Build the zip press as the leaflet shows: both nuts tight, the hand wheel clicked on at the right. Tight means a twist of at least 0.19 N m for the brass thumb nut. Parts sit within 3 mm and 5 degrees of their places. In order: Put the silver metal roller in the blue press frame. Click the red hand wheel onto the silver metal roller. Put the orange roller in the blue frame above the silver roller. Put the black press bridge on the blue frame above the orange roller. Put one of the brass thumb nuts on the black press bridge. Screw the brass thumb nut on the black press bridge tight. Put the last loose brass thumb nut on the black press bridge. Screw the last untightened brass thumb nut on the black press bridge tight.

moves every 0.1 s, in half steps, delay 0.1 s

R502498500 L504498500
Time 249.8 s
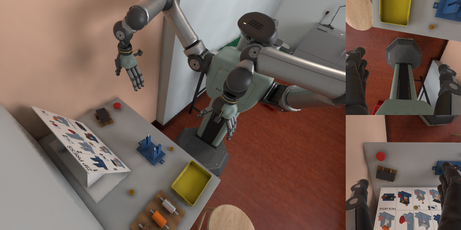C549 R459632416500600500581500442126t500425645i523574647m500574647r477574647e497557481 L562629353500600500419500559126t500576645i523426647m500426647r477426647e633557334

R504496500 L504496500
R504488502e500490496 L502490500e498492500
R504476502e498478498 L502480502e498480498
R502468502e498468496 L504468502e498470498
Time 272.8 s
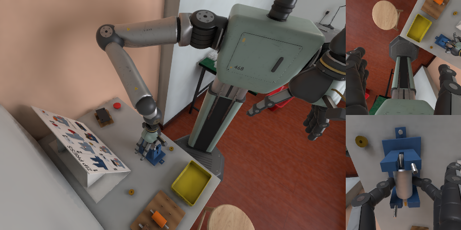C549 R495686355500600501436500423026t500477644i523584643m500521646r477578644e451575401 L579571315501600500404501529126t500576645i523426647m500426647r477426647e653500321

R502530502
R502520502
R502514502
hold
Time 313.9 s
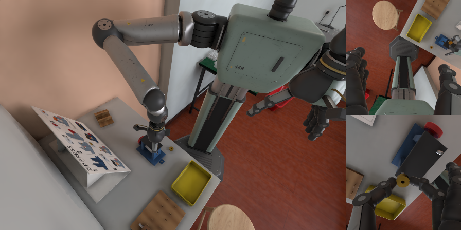C549 R500670345500600500504500600020t500479645i523580644m500517646r477589640e452568393 L579571315501600500404501529126t500576645i523426647m500426647r477426647e653500320

R502512500
R502510502
R502508502
hold
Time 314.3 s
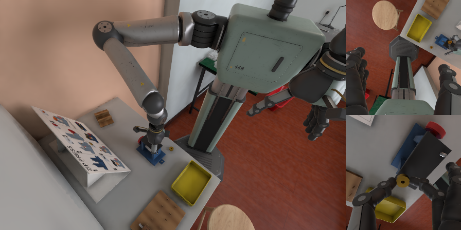C549 R500673345500600500504500600020t500479645i523580644m500517646r477589640e453569392 L579571315501600500404501529126t500576645i523426647m500426647r477426647e653500320

hold
hold
R502500502500546500500e502494494
R502500502500594500500
R504498500502608500500
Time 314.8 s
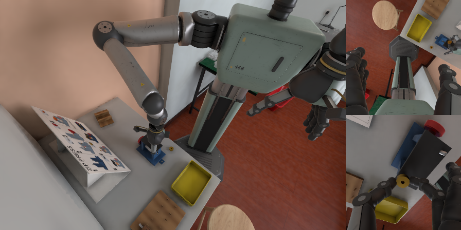C549 R500673345500600500518500598020t500479645i523580644m500517646r477589640e453569392 L579571315501600500404501529126t500576645i523426647m500426647r477426647e653499320

R504498500502610500500
R502498500500610500500
R502498500500612502500
R502498500502612500500e504504494
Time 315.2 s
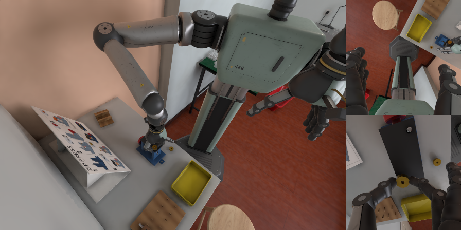C549 R500673345500600500584500554019t500480644i523580644m500516646r477589640e453570393 L579571315501600500404501529126t500576645i523426647m500426647r477426647e653499320

R502498498502612500500
R502498498500610500500
R502498500500610500500
R500498500502610500500e500504500
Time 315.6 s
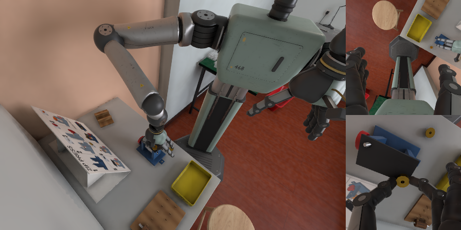C549 R500673345500600500596500473019t500480644i523580644m500516646r477589640e453572393 L579571315501600500404500529126t500576645i523426647m500426647r477426647e653500320

R500498500502610500500
R500498500500610502500
R500498500500612502500t500507498i500499500e500502500
R500498502500612500500
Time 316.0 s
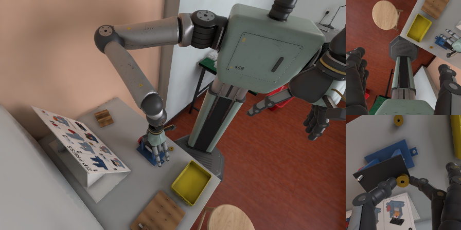C549 R500673345501600500554500416019t500480644i523580644m500516646r477589640e453573394 L579571315501600500404501529126t500576645i523426647m500426647r477426647e653500321

R500498500500610500500
R500498502500610500500i500498501m500493498
R502498502500604500500e500500500
R502498500500566500500
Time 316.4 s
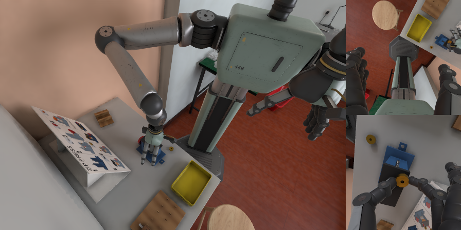C549 R499674345500600500464500407019t500479645i523579645m500516646r477589640e453574395 L579571315501600500404501529126t500576645i523426647m500426647r477426647e653500320

hold
hold
R502498500500500500500
hold
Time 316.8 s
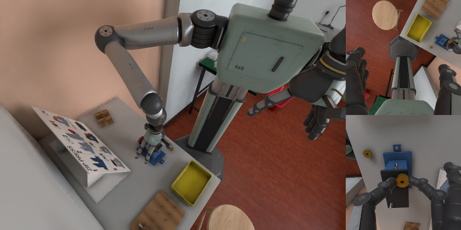C549 R499673345500600500438500421019t500479645i523577645m500516646r477589640e453574395 L579571315501600500404501529126t500576645i523426647m500426647r477426647e653500320

Rt500505498m500495498
R502498500500498500500t500502499m500498499
R502498500500496500500t500499500m500501500
R502498500500496500500
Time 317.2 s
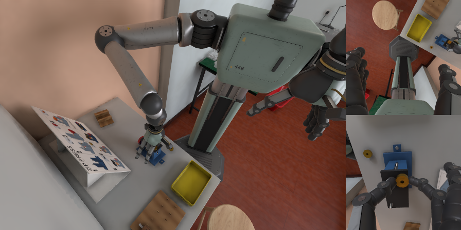C549 R499673345501600500438500421020t500479645i523577645m500516646r477589640e453574395 L579571315501600500404501529126t500576645i523426647m500426647r477426647e653500320

R502498500500488500500t500499500m500501500
R502498502500448500500m500501500
R502498502498406500500t500497500m500503500
R502498502498386500500t500496500i500508496m500506500r500504497
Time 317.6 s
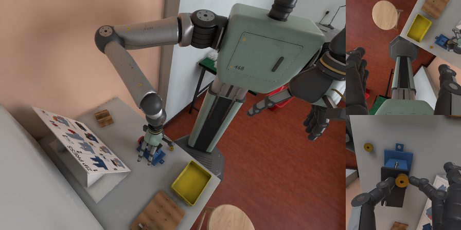C549 R499673345501600500453500412023t500477645i523577645m500517646r477589640e453574394 L579571315501600500404501529126t500576645i523426647m500426647r477426647e653500320

R502498502500382502500t500495500i500514492m500506500r500507495e501492488
R502498502500382502500t500498500i500517490r500507495
R502498500498382500500t500501500i500513491r500507494
R502498502500384500500i500512492r500505495
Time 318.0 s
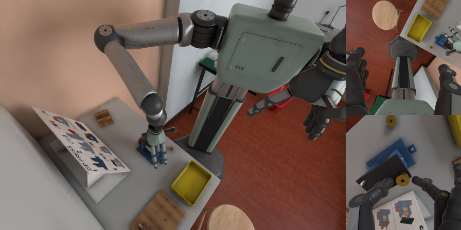C549 R499673345500600500548500412033t500473645i523592638m500523646r477596635e453572393 L579571315501600500404501529126t500576645i523426647m500426647r477426647e653499320

R502498502500382500500i500509493e500490492
R502498502498382500500r500508493
R502498502498382500500
R504498502500382500500
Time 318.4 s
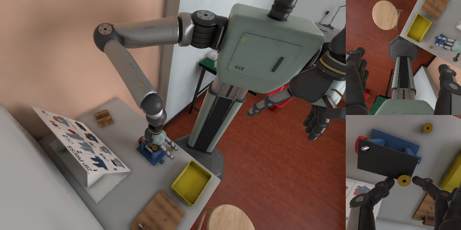C549 R499673345500600500598500481032t500474645i523601630m500524646r477598633e453571393 L579571315501600500404501529126t500576645i523426647m500426647r477426647e653500320

R502498502500382500500i500501499r500504496e502494492
R502498502498382500500r500502498
R504498500498382500500
R502498502500382500500r500503497e502494492
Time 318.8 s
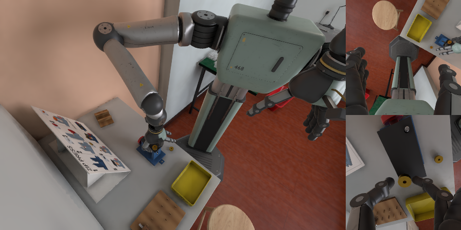C549 R499673345500600500576500564031t500475645i523602629m500524646r477601631e453570393 L579571315501600500404501529126t500576645i523426647m500426647r477426647e653500321

R502498502500382500500
R502498500498382500500e502488492
R502498502498392500500
R502498500498432500500
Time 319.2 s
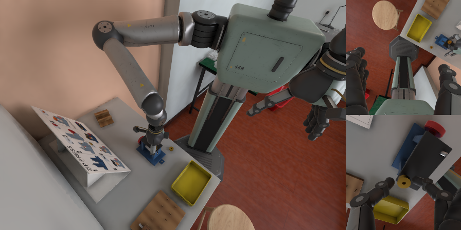C549 R499673345500600500499500600031t500475645i523603629m500524646r477601631e453569391 L579571315501600500404501529126t500576645i523426647m500426647r477426647e653499321

R504500502500474500500
R502498502
hold
Rt500502500m500499500r500502498
Rt500505500m500495500
